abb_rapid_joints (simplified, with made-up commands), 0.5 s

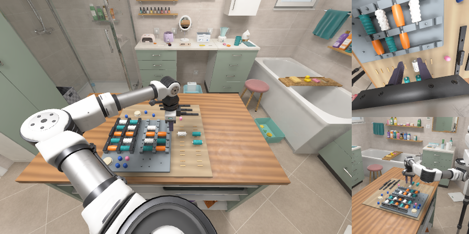R joints -50 101 89 114 79 86 36, 685 -59 103, -1 0 -100, 99 -16 -1, 36. Torso joints 645. Base. Camera 251 -13 590, 71 -11 -70, -16 -99 0
MoveAbsJ [-49.9,100.8,89.3,113.5,79.3,86.5,35.9], v10, fine, tool0;
g_MoveTo 35.7;
Set_torso [644.8];
Set_base [0.0,0.0,0.0];

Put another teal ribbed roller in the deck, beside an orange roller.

MoveAbsJ [-37.8,101.7,90.4,118.9,79.5,84.0,18.3], v300, fine, tool0;
